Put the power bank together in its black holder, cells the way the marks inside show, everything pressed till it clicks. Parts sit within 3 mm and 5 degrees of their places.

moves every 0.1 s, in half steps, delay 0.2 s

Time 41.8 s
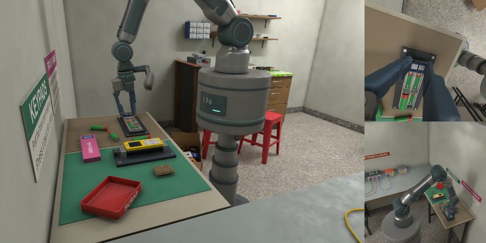C520 R453587495510599506592489537031e488438507

hold
hold
R502498502500500500510
hold
hold
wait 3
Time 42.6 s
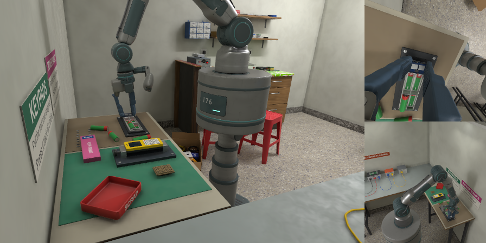C520 R453588495510599505592488537031e487439507

hold
hold
R504496499
R506494501
R509490502
R506484501
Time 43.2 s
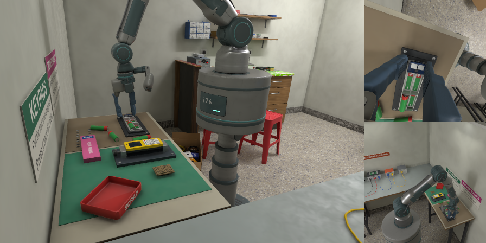C520 R453588496510599506592488537041e487439507

R500482502506500507500
R490484502516498517500
R480488502524498523500
R472492502527498527500
R471498500519498522500
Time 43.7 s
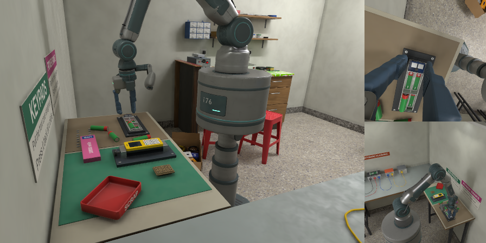C520 R451585496500599515593494537041e491436503

R482508500509498510500
R492516502
R498518502
R502514500
R502516500
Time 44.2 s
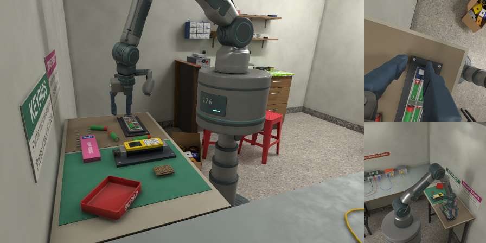C520 R446587496491597524592499538041e490439499

R502518500
hold
R502518500
R502518500
hold
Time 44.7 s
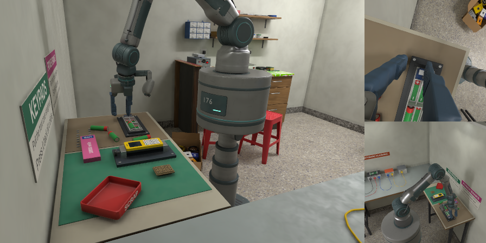C520 R446587496491597524592500538041e490440499

R502514500500500502535
R502504500
R503486495500502500500
R504460489498508498500
R508448473497520497500
R511460450495536495500
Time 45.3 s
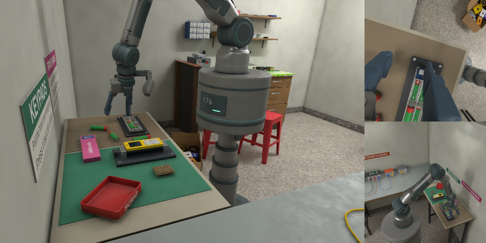C520 R446586495491597524593499537076e492437499

R513480421492550492500
R512492401487564489500
R514498390485572489500
R513498386484574491500
R513498384482574494500
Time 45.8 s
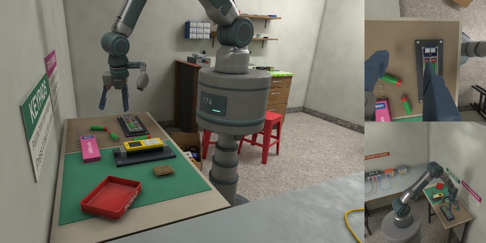C520 R448579476507598517600494493076e493440493

R511498385481574496500
R510498391482570500500
R508498402482564502500
R505500423486552503500
R503504450490534502500
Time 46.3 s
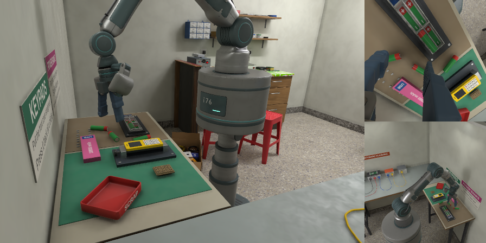C520 R451579446515599494573485434076e494444486

R502508473494518501500
R502514489496508501500
R502514500
R500510502
R500504502
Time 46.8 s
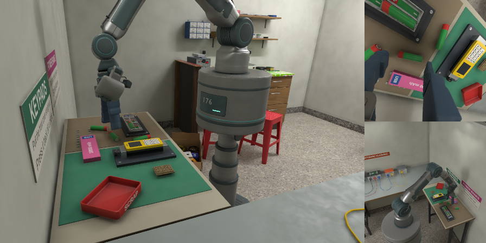C520 R451581436511598485557482420076e494446483

hold
hold
hold
R502500502
R504504501
R505512503
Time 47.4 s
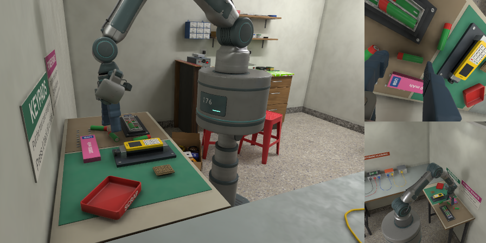C520 R451583436511598485557481420076e494447483

R505518505
R505522505
R502522502
R500514502
R500506502
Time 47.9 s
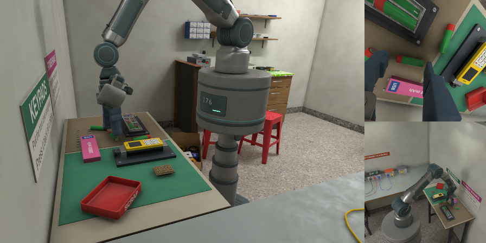C520 R452588437511598485557481420076e492450482

hold
hold
R502498502500500500482
hold
hold
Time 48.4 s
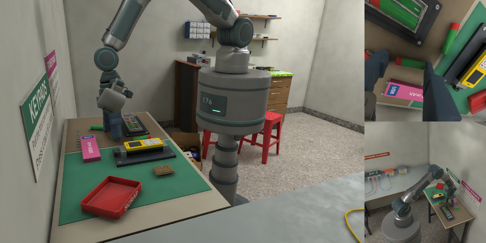C520 R451590437511598485557481420076e492451482

hold
hold
hold
R502484502500500502493
R501470506500500500504
R503448522498504500500
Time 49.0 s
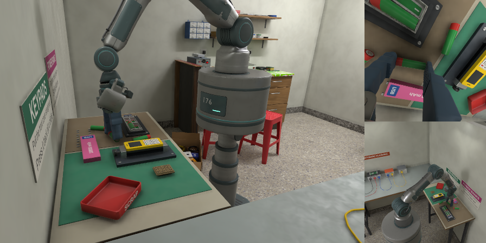C520 R451589437511598485557482420063e492450482

R506436544498508498500
R511448573497514497500
R512472598497518497500
R511490610495520497500
R510496606495520497500
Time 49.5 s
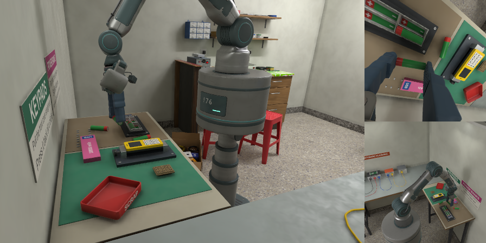C520 R453577449510598482550479416063e495439490

R511500584497516497500
R509504557500510498500
R505512530
R504516509
R502514502500500500500
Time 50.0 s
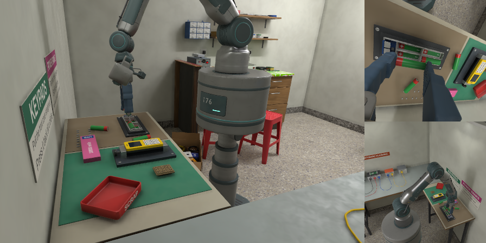C520 R455578472510597477537475411063e493433505

R502506500
R502502502
hold
R502498500
hold
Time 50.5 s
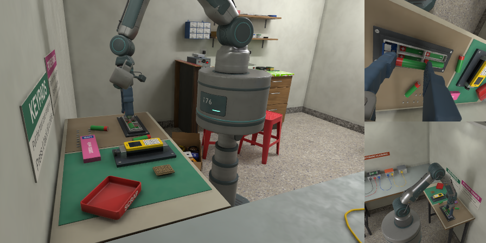C520 R455581472510597477537475411063e491435505

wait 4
R504504501
R504510501
R502512502
R502510500
R500506502
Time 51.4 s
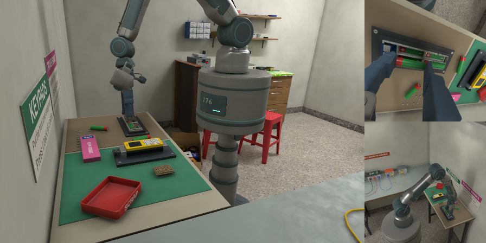C520 R455583472510597477537475410063e490436505

R501502504502500502500
R503502505507500503500
R504504501509500504500
R502506500509500504500
R502504500
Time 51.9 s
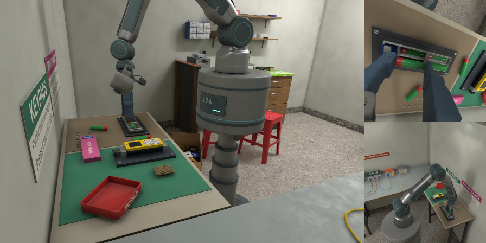C520 R455585473508598481537479410063e490437503

R502502500502500502500
hold
hold
R504498501500498500510
R504498501500500500509
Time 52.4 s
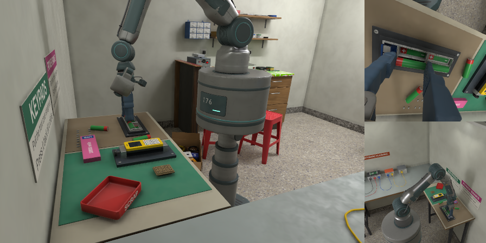C520 R455586472507598483537482409063e490438502

hold
hold
hold
R502496500
R503494497
R503488495
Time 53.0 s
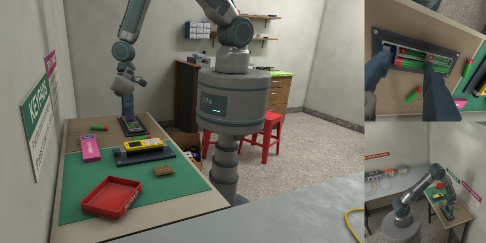C520 R455586472508598483537481409072e490438502

R504482499
R498484511509498504500
R491490523518500508500
R485496534523500511500
R481500541523500511500
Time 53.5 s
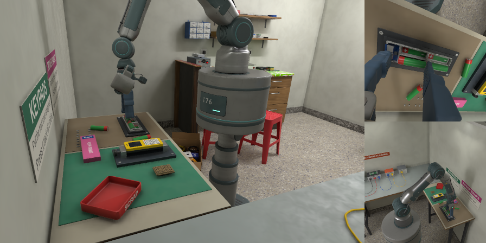C520 R454583474505599490538489408072e493435501

R485506532
R492514520
R498518511
R503516503
R504516501
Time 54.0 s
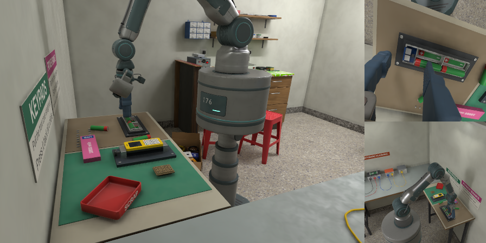C520 R450585481500600499538499408072e492437501

R504514501
R504516501502500500500
hold
hold
R504506501500500500505
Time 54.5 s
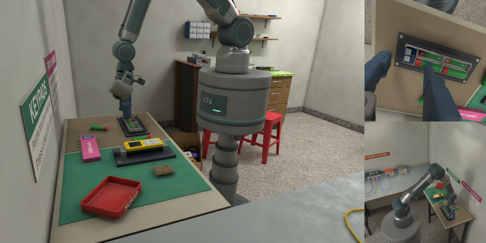C520 R450587481500600500538500408072e491438501

R506494499
R508472488500508500500
R513452475498520500500
R519458450496540499500
R524478427491558498500
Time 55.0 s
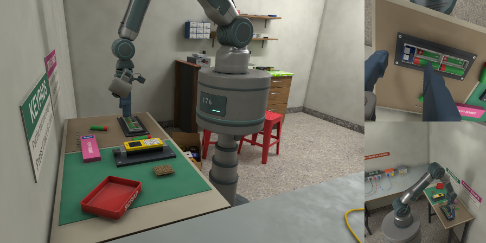C520 R451583479500600499534499406077e492436501

R528492407489572498500
R531496401488580501500
R532496398488582503500
R532496398489580505500
R528496405489576507500
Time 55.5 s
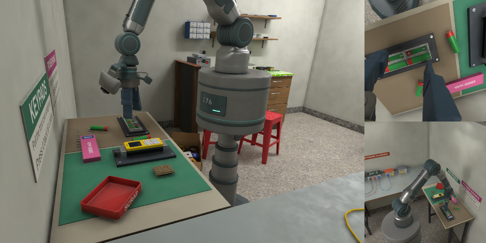C520 R458579454496600491466490407077e501433490

R524498419491568506500
R517502441495550505500
R512506464497532503500
R505512485496516501500
R502516498
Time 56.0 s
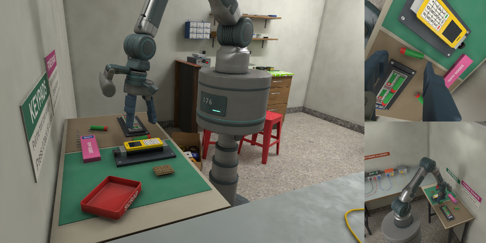C520 R463579435486598489425483436077e508435480

R500512502
R502506502
R502502502
hold
hold
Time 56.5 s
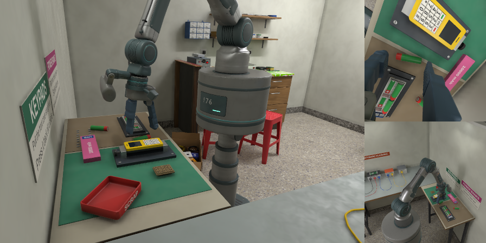C520 R464583434486598489422482440077e508438477

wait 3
R500498502
hold
hold
R500496502
hold
hold
R502500502
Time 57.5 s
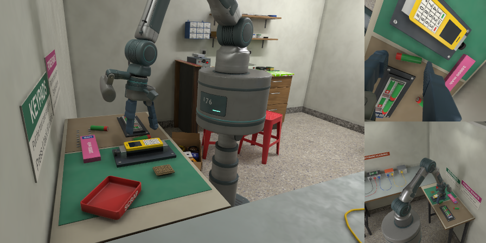C520 R463583434486598489422482440077e507438477

R505504503
R505512503
R505520503
R505522503
R505520503
R503514503500498502500
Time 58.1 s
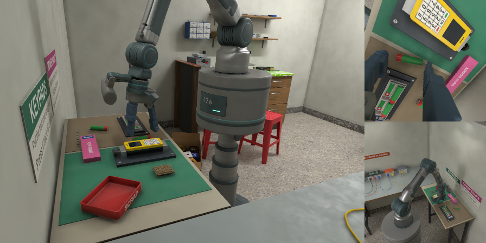C520 R464587434486598489422482440077e506440476

R503506503
R503502503500500500500
R502498502
hold
R502498500500500500482
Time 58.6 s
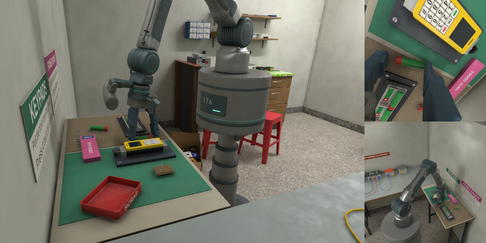C520 R465590435485598489423482439077e506442475

R500498502
hold
hold
hold
R502498502500500500493
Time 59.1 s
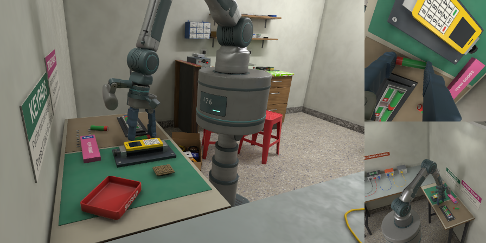C520 R465590435486598489423482439063e506442475

hold
hold
R502488502
R501476504500498500500
R499454513500490500500
R497440523498478500500
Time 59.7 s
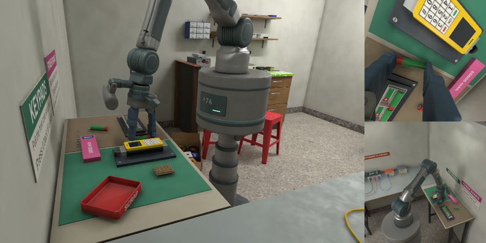C520 R465588435486598489423482439063e506440476

R497448540498462500500
R494468553498450500500
R492484555496446501500
R492492555496446501500
R494496555497446503500
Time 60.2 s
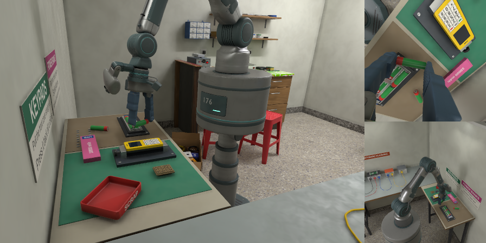C520 R463577444489598483446480418063e506431488

R493498561498442500500
R494498571498434500500
R493498576496428501500
R492498574496430501500
R494500563498440498500
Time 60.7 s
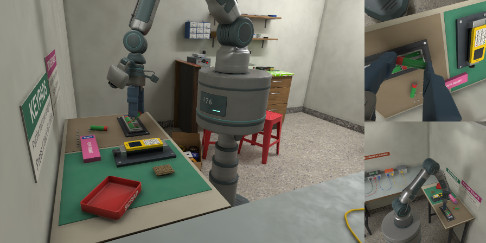C520 R461577462499597477498477403063e499429500

R498504544500458498500
R502508526500476500500
R502512510500490502500
R503514503
R502510500
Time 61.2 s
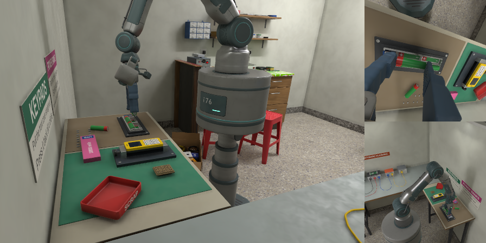C520 R460579474510597477536475410063e494432506

R502504500
hold
hold
R502498502500498500500
hold
